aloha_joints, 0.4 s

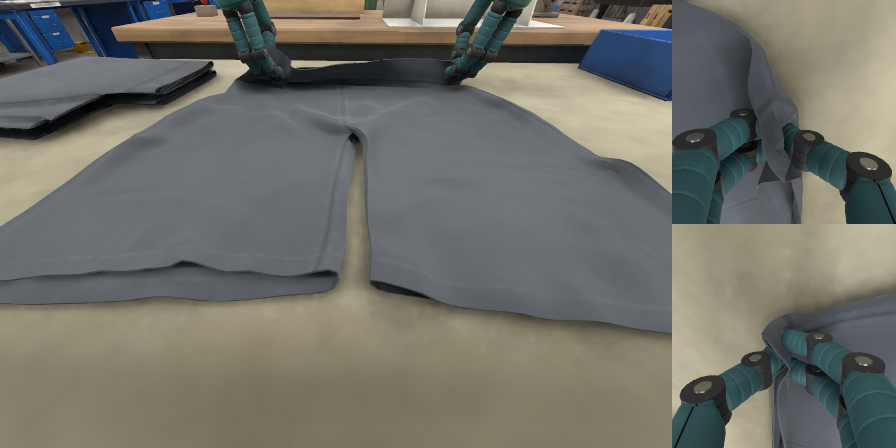R joints 83 50 -43 76 71 -82 -149, 657 -185 38, 24 21 -95, -96 -8 -27, 0, tips 0 -7 146, 12 6 148, -12 5 147. L joints 97 51 -69 76 -96 69 40, 652 127 36, 23 -21 -95, 96 -10 26, 0, tips 0 2 141, 12 -8 145, -12 -8 145. Torso joints 406. Base. Head 2 45. Camera 180 3 136, 71 2 -71, 3 -100 0
[1.697, 0.886, -1.203, 1.331, -1.680, 1.208, 0.694, 0.00, 0.000, 0.002, 0.141, 0.012, -0.008, 0.145, -0.012, -0.008, 0.145, 1.440, 0.865, -0.748, 1.331, 1.235, -1.426, -2.600, 0.00, 0.000, -0.007, 0.146, 0.012, 0.006, 0.148, -0.012, 0.005, 0.147, 0.406, 0.000, 0.000, 0.000, 0.034, 0.785]

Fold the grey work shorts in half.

[1.757, 0.924, -1.178, 1.375, -1.674, 1.251, 0.717, 0.00, 0.000, -0.018, 0.128, 0.012, 0.011, 0.135, -0.012, 0.012, 0.135, 1.491, 0.900, -0.720, 1.381, 1.247, -1.473, -2.573, 0.00, 0.000, 0.027, 0.124, 0.012, -0.021, 0.132, -0.012, -0.019, 0.132, 0.386, 0.000, 0.000, 0.000, 0.034, 0.785]
